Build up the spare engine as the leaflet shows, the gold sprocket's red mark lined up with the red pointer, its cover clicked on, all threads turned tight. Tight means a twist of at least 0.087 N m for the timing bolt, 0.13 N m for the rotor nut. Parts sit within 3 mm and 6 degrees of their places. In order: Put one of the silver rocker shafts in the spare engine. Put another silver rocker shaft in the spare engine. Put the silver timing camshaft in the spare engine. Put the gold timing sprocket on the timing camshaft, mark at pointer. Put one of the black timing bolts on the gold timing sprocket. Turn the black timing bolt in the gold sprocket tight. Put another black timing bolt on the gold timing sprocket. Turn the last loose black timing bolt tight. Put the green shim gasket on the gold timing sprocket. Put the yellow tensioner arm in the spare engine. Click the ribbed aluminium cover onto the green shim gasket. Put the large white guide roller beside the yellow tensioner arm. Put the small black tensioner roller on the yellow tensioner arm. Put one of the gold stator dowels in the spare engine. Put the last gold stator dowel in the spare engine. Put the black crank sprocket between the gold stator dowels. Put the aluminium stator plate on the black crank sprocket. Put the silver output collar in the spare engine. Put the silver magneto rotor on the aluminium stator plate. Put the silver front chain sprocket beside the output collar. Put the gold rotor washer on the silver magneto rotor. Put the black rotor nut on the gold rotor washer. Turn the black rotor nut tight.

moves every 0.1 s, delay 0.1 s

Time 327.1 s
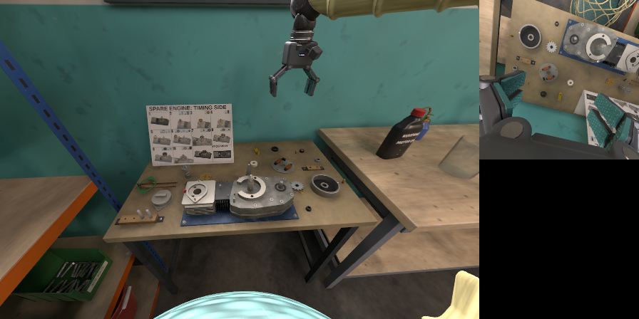C538 R544543394501600500400501492112e621488301

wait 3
Re501497501
Re502494501
Re502493501
R499501500e502493502
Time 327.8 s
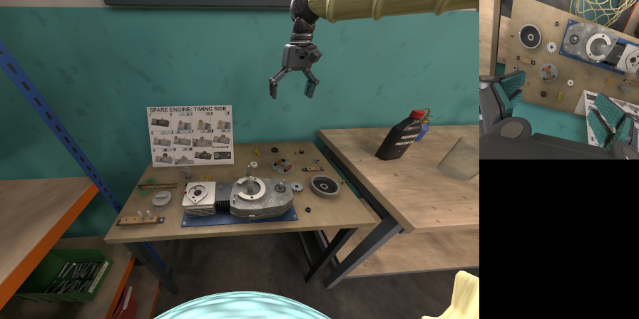C538 R544545394500600500400500492112e621489302

Re502491502
Re503490502
Re503489502
Re503488503
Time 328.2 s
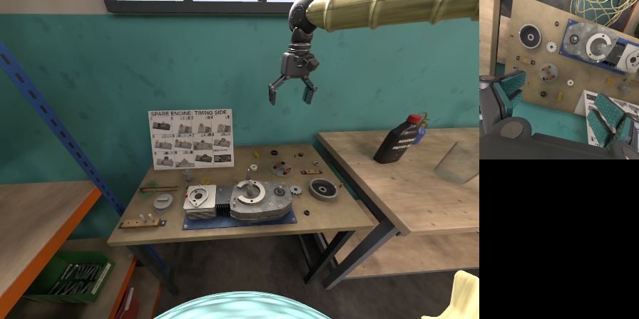C538 R544551394501600500400501492112e622490303

Re503486503
Re504485504
Re504485504
Re503485504
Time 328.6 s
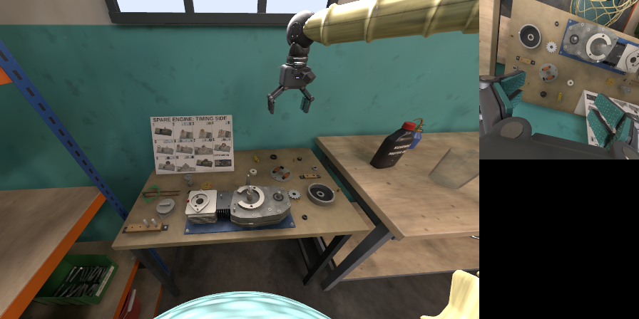C538 R544560394501600500400501492112e623493304

Re502485504
Re502485504
Re502485504
Re502485504
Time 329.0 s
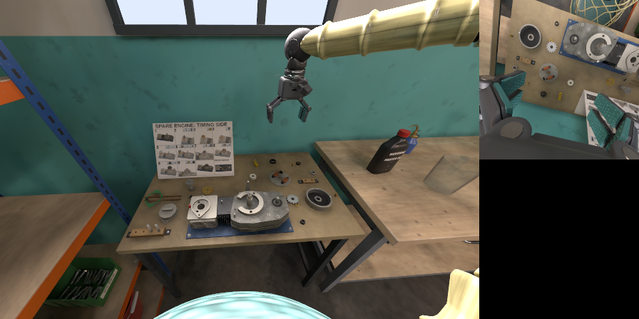C538 R544569394501600500400500492112e624495306

Re502485505
Re502485505
Re501485505
Re501485505
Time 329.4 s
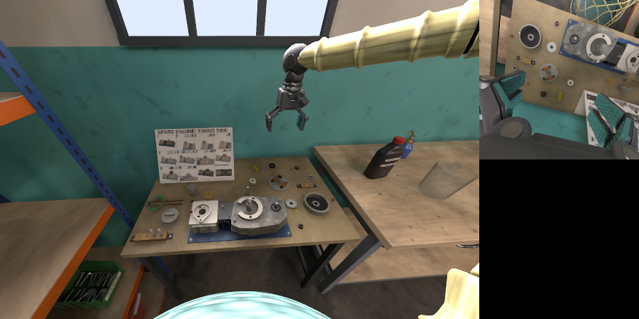C538 R544578394501600500400501492112e625497308

Re501485505
Re501485505
Re501486506
Re501486506
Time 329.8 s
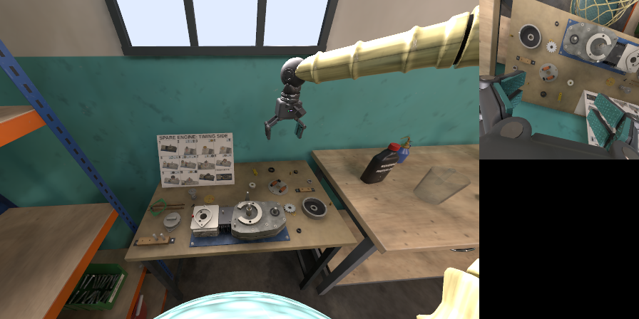C538 R544586394501600500400501492112e625499311

Re501486506
Re501487505
R499499500e500489504
Re500492503
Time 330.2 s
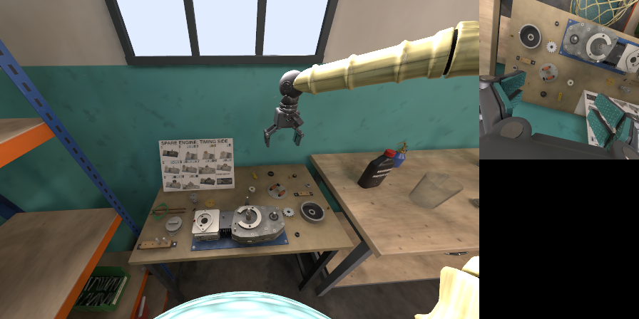C538 R544594394500600500400500492112e625502313

Re500494502
Re500495502
hold
hold
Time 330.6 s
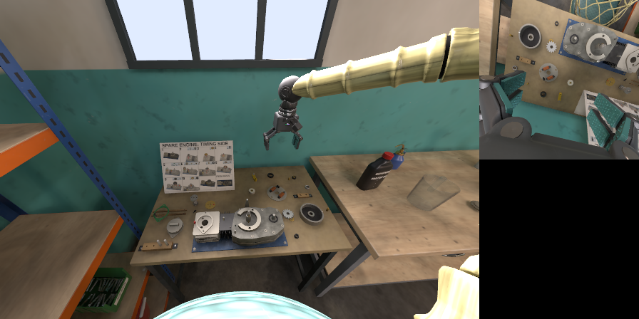C538 R544597394500600500400500492112e625502314

hold
hold
R488505494500503500460
R475512488500505500460
R463519482500507500460e477490513
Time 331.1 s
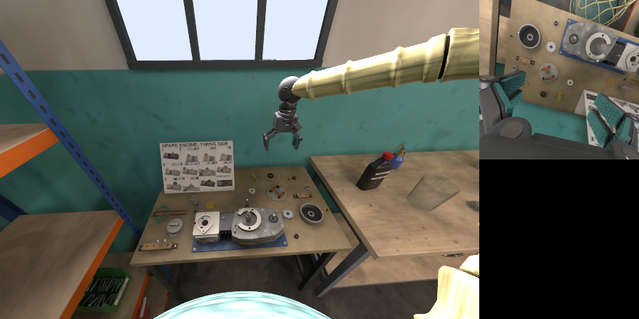C538 R540599392500600500400500495100e621501315

R456523479500509500460e472490516
R454525477500509500460e467491516
R454525477500509500470e463492516
R454524477500510500500e461492516
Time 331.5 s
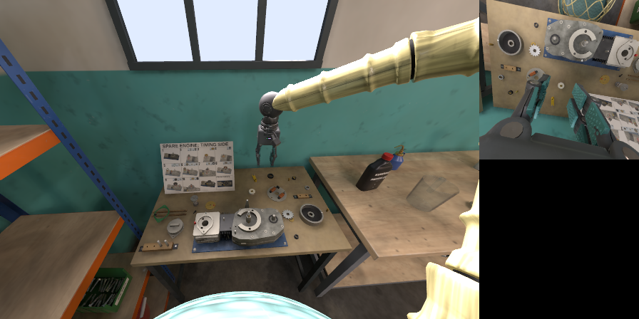C538 R522610383501600500400501508026e607497322

R454524477500510501500e459492516
R454525477500509501500e456494515
R454525477500509501500e453495515
R454525477500510501500e450496514
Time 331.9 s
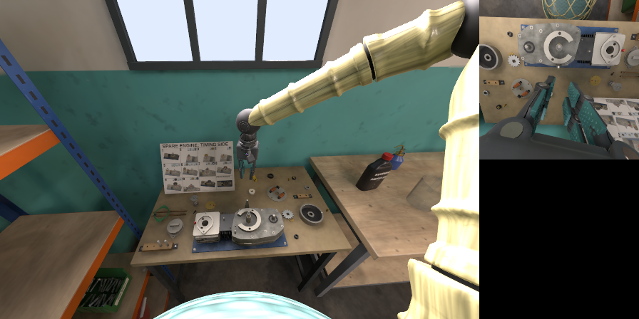C538 R503621373501600500402501522026e587494329

R454525478500510501500e448497512
R453525477500510501500e446500511
R453525477500510501500e445501509
R454525477500509501500e444502507
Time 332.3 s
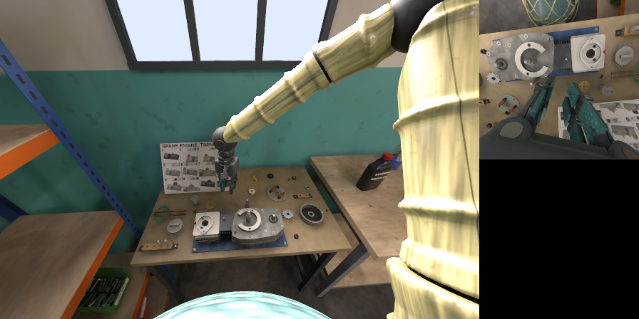C538 R483632364501600500407501537026e563493334

R454525477500509501500e443504505
R453525477500510501500e441506502
R454525477500510501500e441507499
R454525478500509500500e442509497
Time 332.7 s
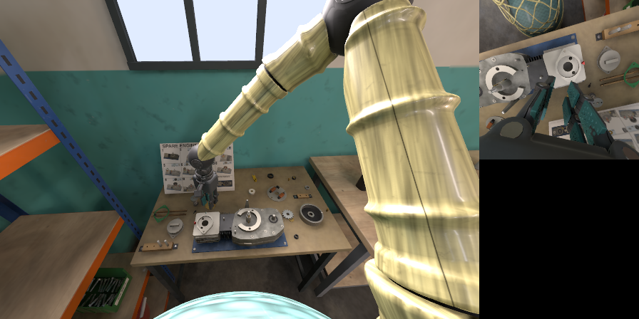C538 R463643354501600500413501550026e538496334

R454524477500509500500e442511496
R453525477501510501500e443513493
R454525477501510501500
R454525477500509501500e448517491
